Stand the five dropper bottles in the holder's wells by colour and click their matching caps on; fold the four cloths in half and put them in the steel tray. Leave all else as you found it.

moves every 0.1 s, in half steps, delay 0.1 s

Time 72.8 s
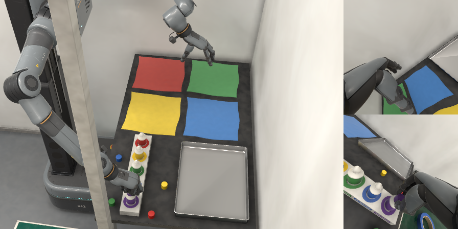C547 R466844470501600500600499493016t516530623i525562624m506563624r487542557e385733495 L532784593500600501400500507096t517513622i529394623m506393625r482393621e481729681

hold
R502500501
R502502501
R500504500
hold
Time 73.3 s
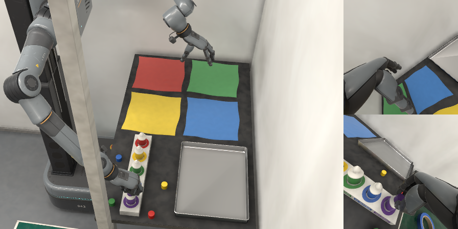C547 R467844470501600500600499493016t516530623i525562624m506563624r487542557e385733495 L532784593500600501400500508096t517513622i529394623m506393625r482393621e481729681

R499502502
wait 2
Rt502513496i499493498m500493497
Rt501500500i500499500m500499500
Rt500499500i500501500m500501500
Rt500499500i500502500m500502500
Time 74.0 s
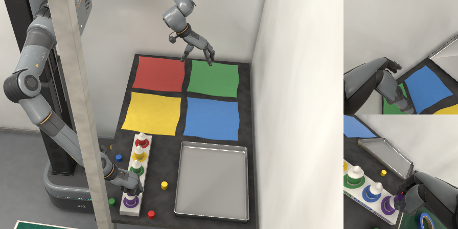C547 R466844470501600500600499493018t517528623i525563625m506563624r487542557e385734495 L532784593500600501400500508096t517513622i529394623m506393625r482393621e481729681

Rt500499500i500502500m500503500
Rt500498500i500503500m500503500
R500502500t500492500i501509500m500509500r500499504
Rt500493500r500499505
Rt500495500m500505500r500499505
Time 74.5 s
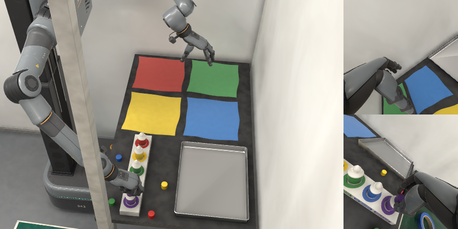C547 R466845470501600500600499493033t516522623i526571625m506572624r487541560e385734495 L532784593500600501400500508096t517513622i529394623m506393625r482393621e481729681

Rt500499500i500502500r500500506
Rr500500505
Rr500500504
hold
hold
R500490500
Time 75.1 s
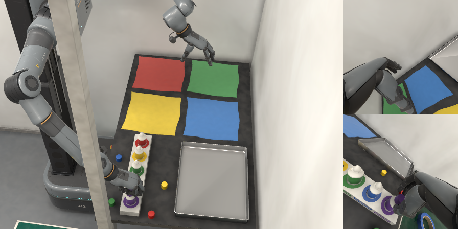C547 R466845470501600500600499493036t516520623i526573625m506573624r487541566e385734495 L532784593500600501400500508096t517513622i529394623m506393625r482393621e481729681

R500478500
R500464500
R501454498500502500500
R506462499502514501500
R511478496502526501500
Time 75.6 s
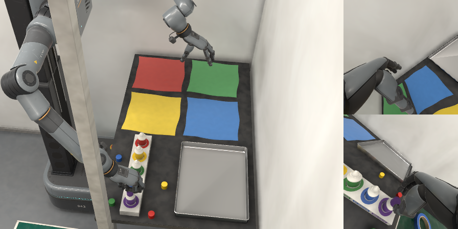C547 R467836470501600500600499491036t516520623i526573625m506573624r487541567e384726494 L532784593500600501400500508096t517513622i529394623m506393625r482393621e481729681

R515492491500532500500
R516498490500534500500
R516500490500536500500
R516498490500538500500
R517498491500536500500
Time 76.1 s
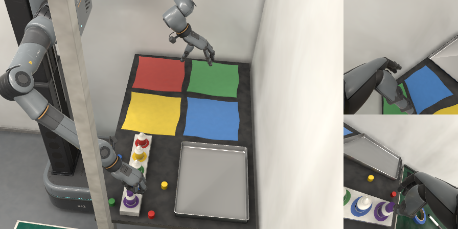C547 R471835467500600501591500460036t516520623i526573625m506573624r487541567e379734496 L532784593500600501400500508096t517513622i529394623m506393625r482393621e481729681

R517500491500536500500
R517500491497536500500
R517498491497536500500
R519498489500536500500
R519500489500536500500
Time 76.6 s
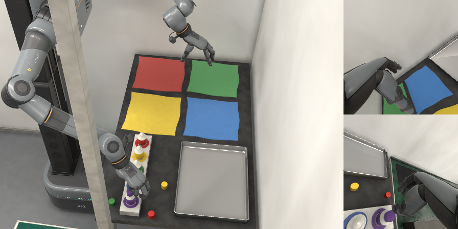C547 R476834464500600500572500431036t516520623i526573625m506573624r487541567e380746498 L532784593500600501400500508096t517513622i529394623m506393625r482393621e481729681

R517500491500536500500
R516500490500536500500
R516500490500536500500
R517500491499536502500
R517500491499536502500e537524509
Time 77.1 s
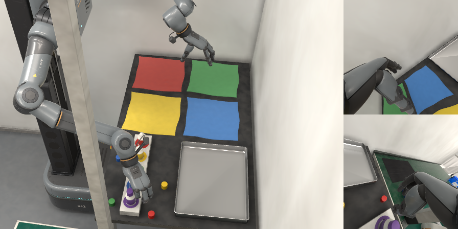C547 R480835461500600501544501410036t516520623i526573625m506573624r487541567e387756501 L532784593500600501400500508096t517513622i529394623m506393625r482393621e481729681

R517500491500536500500
R516500490500536500500
R516502490500534500500
R516510490500532500500
R513526493500528500500
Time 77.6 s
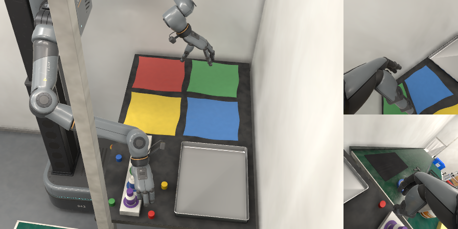C547 R485835459500600501511501401036t516520623i526573625m506573624r487541567e398763505 L532784593500600501400500508096t517513622i529394623m506393625r482393621e481729681

R508550496499516502500
R503568500
R500570500498502499500
R500560500
R499550502
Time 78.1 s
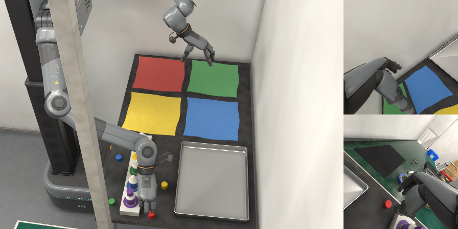C547 R487851458499600500500500400036t516521623i526573625m506573624r487541567e407770511 L532784593500600501400500508096t517513622i529394623m506393625r482393621e481729681

R499540502
R500528500
R500516500
R499508502
R500502500
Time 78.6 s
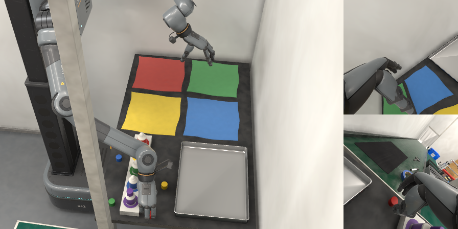C547 R486859458500600500500500400036t516521623i526573625m506573624r487541567e410773514 L532784593500600501400500508096t517513622i529394623m506393625r482393621e481729681

hold
hold
R503506502
R505514504
R505522504
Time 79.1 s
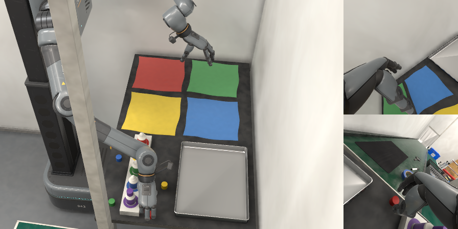C547 R487861458500600500500500400036t516521623i526573625m506573624r487541567e411774515 L532784593500600501400500508096t517513622i529394623m506393625r482393621e481729681

R502526504
R500522503
R500514500
R500508500
hold
